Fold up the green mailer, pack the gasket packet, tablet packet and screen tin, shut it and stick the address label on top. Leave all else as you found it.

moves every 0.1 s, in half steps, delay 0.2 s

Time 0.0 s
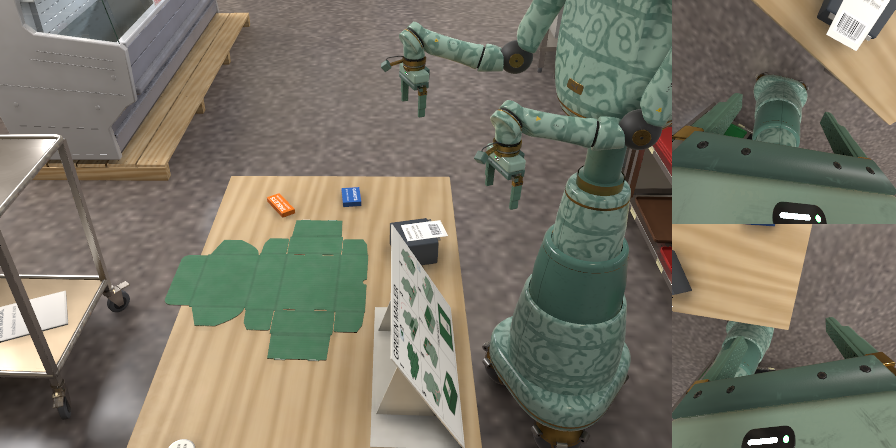C535 R554726715500600500468500595110e623682699 L601740611500600501467500595110e671685591

hold
L499498497
L490490489500502504500e493498484
L475478476499502509500e485494459
R501498498 L460466461500504512500e473488436
L451454446499506513500e465480413
L450442434498506515500e461466392
L459432423499506513500e461450376
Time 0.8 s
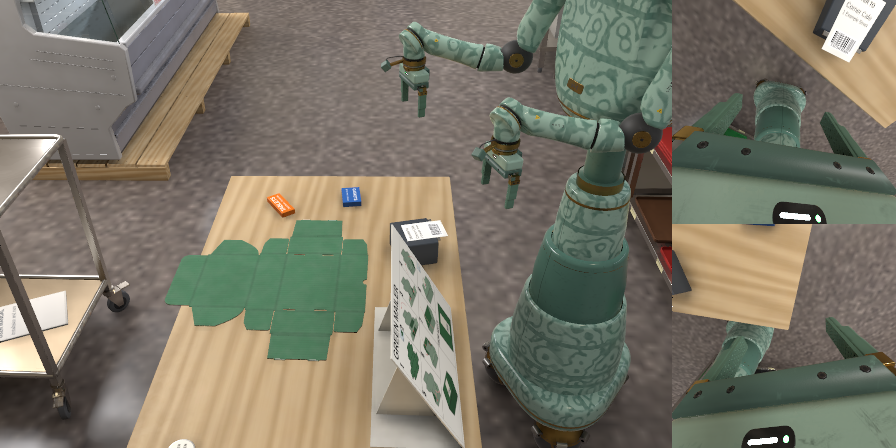C535 R554726715500600500468500595110e623681699 L596736606495600500469498595110e668683583

L474428413500506507500e465432369
L491426404500502500500e473416368
L508428398499496495500e486404374
L526430400501492491500e500398384
L542434404503488488500e514398397
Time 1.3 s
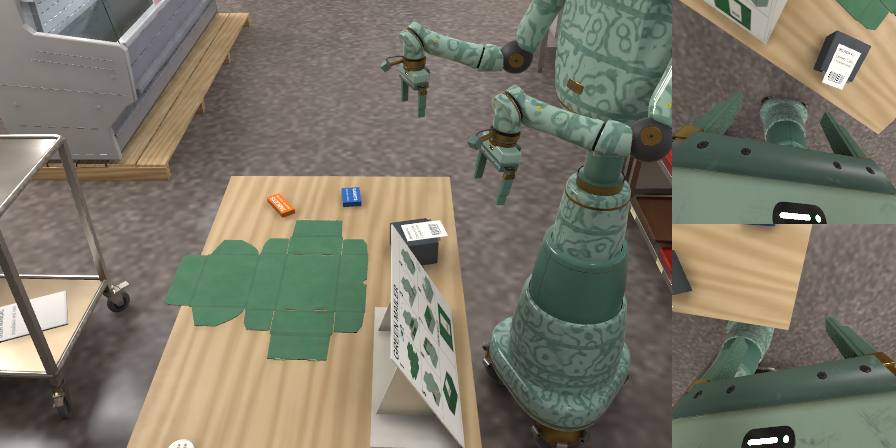C535 R554726715500600500468500595110e623681699 L587718584486599499474498596110e659668551

L549442415504484486500e522406415
L550450430504482486500e526420436
L544458445503484488500e526438455
L533470464503488490500e520454470
L520484482503492495500e512474484
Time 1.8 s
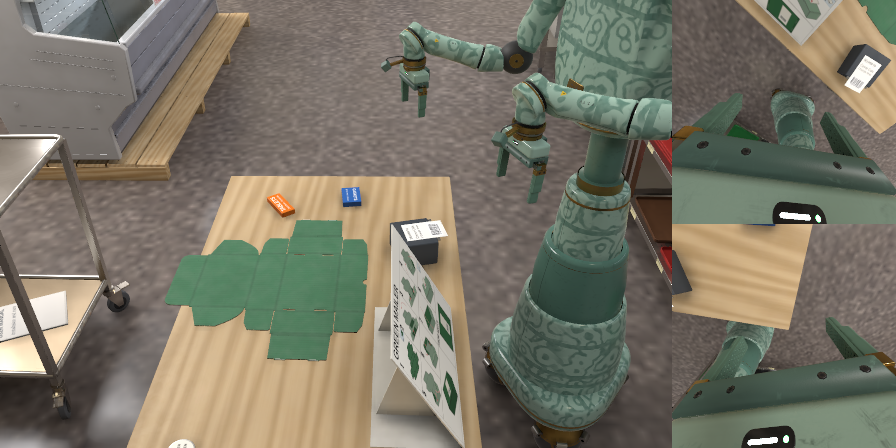C535 R554726714500600500468500595110e623682699 L597702560495600499462500592110e663643525

L508494493
hold
hold
hold
R498498499502498501500
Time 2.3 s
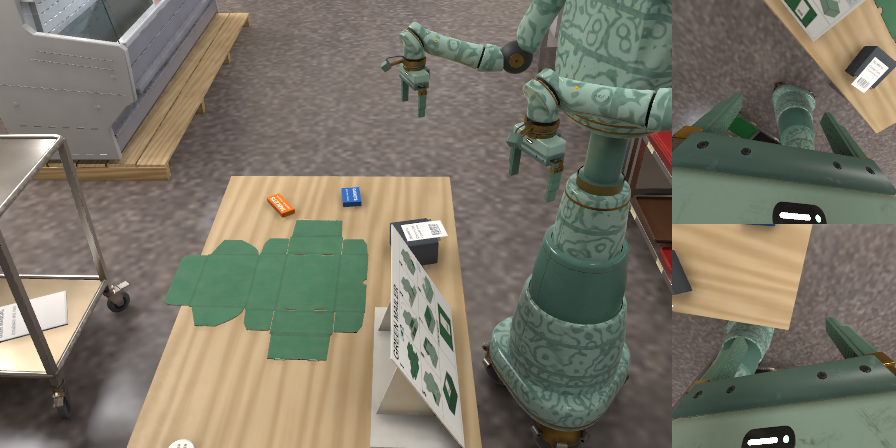C535 R554726715500600500468500595110e623682699 L602697554499600500456500590110e666637521

R495494497503494502500
R487488495504490505500
R480484491505486507500
R474478485508480509500e495498501
R467472481512476512500e494498506
R463468476515470514500e492496502
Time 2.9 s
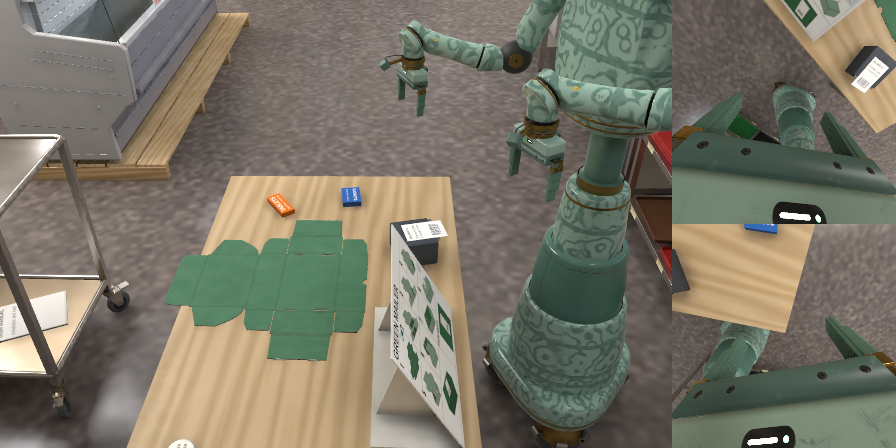C535 R551724713497600503461496592110e622681698 L602697554499600500456500590110e666637521

R457462470519464516500e491496499
R453456461519460518500e489494498
R451450453521456519500e489494498
R450442443524452523500e488494497
R451438432525450524500e488494497
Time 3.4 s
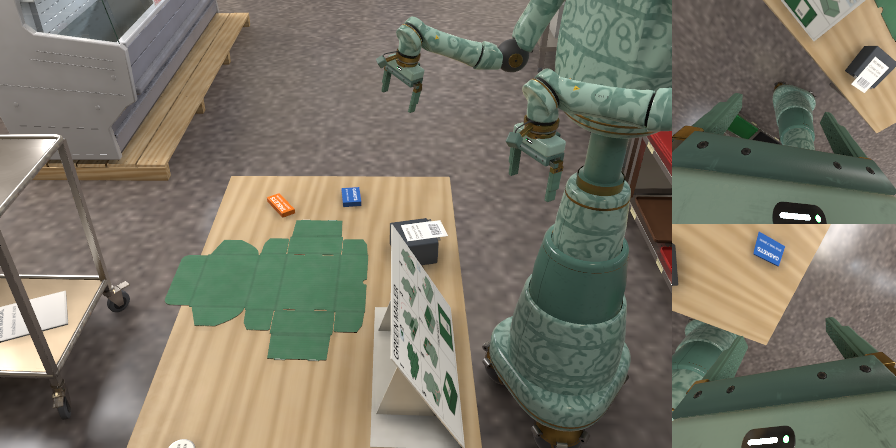C535 R540715706481597515437477574110e620680698 L602697555499600500456500590110e666637521

R454434420527446525500e487494499
R458432409531440527500e487494499
R466430395534436529500e489494498
R478428383536434530500e489492498
R490428374537432531500e487492502
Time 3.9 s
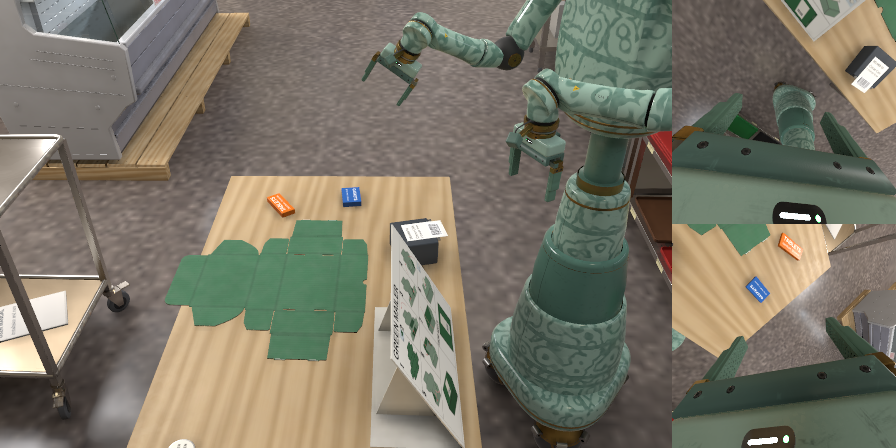C535 R527698686451584522420447526110e616678698 L602698555499600500456500590110e666637521

R504432375543430534500e488494509
R517436399558430536500e487494530
R525438450580434542500e484490563
R523434497602438552500e484484595
R511412504609442568500e480474606
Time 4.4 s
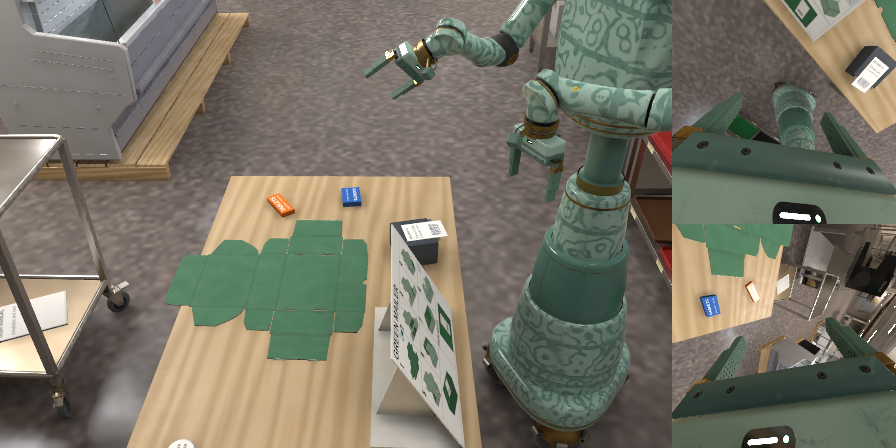C535 R525679654419557509446431452110e612676700 L602698554499600500456500590110e666637521

R504392477594444578500
R506394446572444575500
R520408426560444567500
R538428418556444563500e480464546
R559452419558442559500e485466545
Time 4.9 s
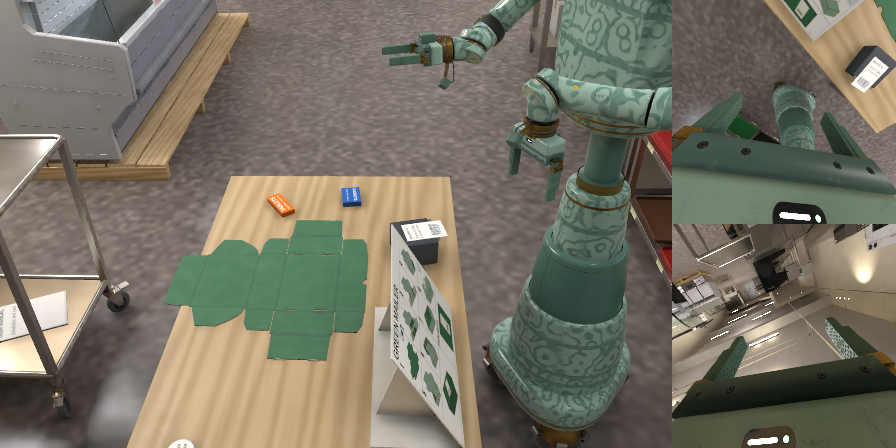C535 R528655647401498485516491402110e607669723 L602697555499600500456500590110e666637521

R574480425560440556500e484462547
R585508434562440552500e487460546
R591532444561442550500
R594546458560442544500
R596550470556442539500
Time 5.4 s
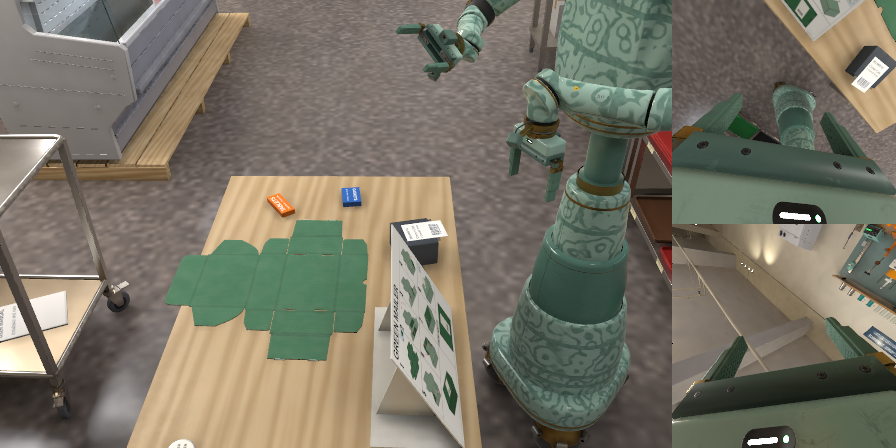C535 R545646626434477429549559436110e602659734 L602697555499600500456500590110e666637521

R594546481552444535500
R589544490551446532500
R581544501549450531500e488476509
R568548514550454529500e493484505
R553552528551460527500e491480504
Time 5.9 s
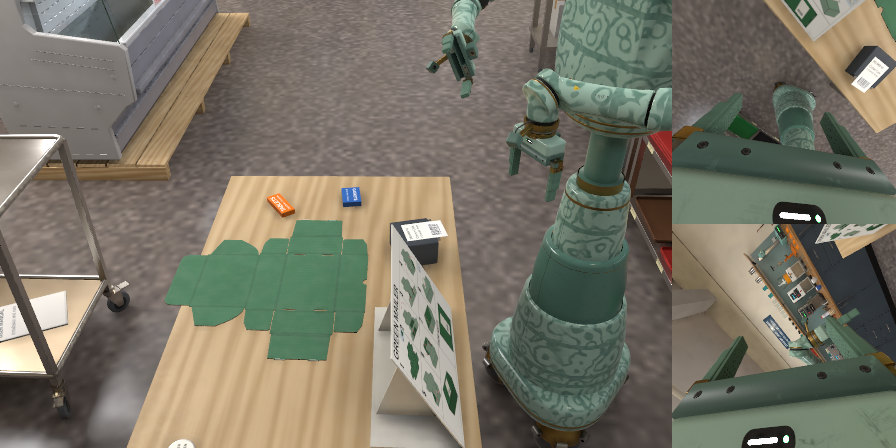C535 R570659618484506402537593500110e599649742 L602697555499600500456500590110e666637521

R536554542553466528500e488476505
R521556552553472528500e490478506
R505552559551478527500e491478504
R492548565550482529500e491478504
R480540570550484529500e491480504
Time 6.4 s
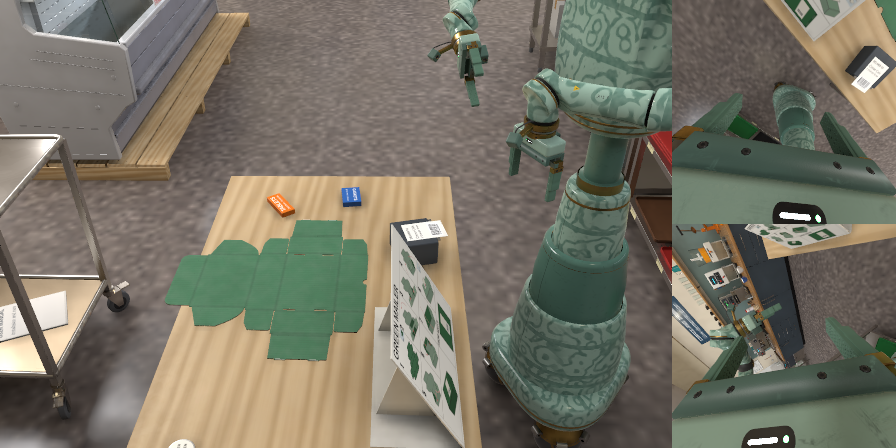C535 R583674627509551415504585552110e596644744 L602697555499600500456500590110e666637521

R470530571547488530500e492482502
R463522571544492528500e494482503
R461514570542496527500e495484504
R460506565538498527500e495484501
R459500559533500526500e495484501
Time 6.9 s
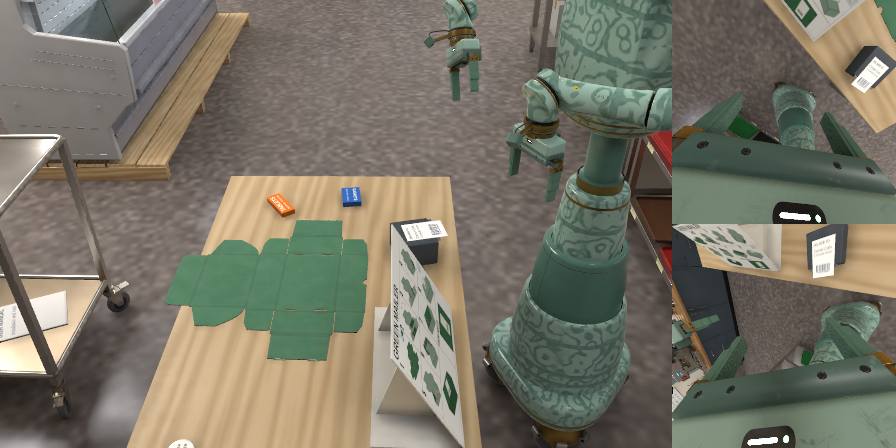C535 R578685645501584446476552582110e595639745 L602697554499600500456500590110e666637521

R458496556530500524500e496488502
R461490551527500521500e497490501
R465488544524502519500e497492501
R469486537519502518500e497492501
R476486530516502516500e497494501
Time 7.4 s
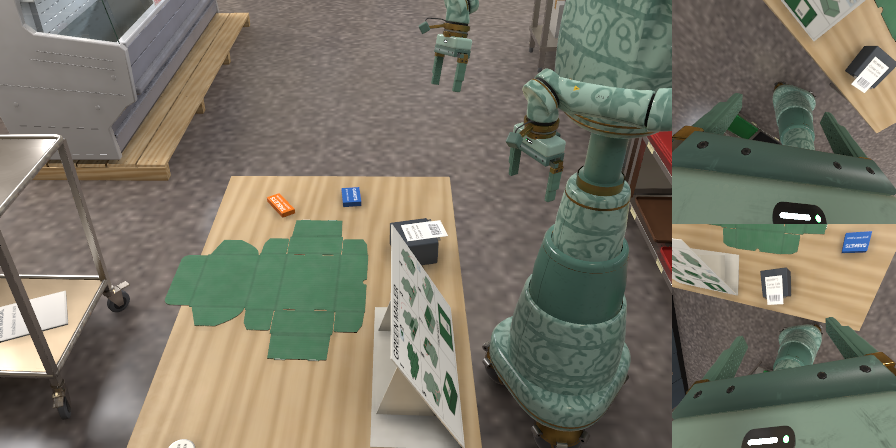C535 R567685661481595474467519592110e594635746 L602697555499600500456500590110e666637521

R481488524514502513500
R485492517509502508500
R491494511506500506500
R496496507
hold
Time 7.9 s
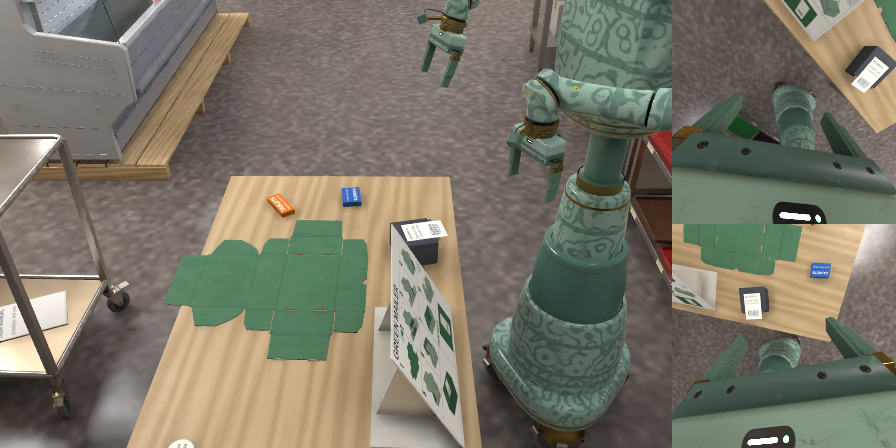C535 R561682669469594487467502594110e594633747 L602697555499600500456500590110e666637521

hold
hold
B500499500
B499496502
B498493503
B497489504
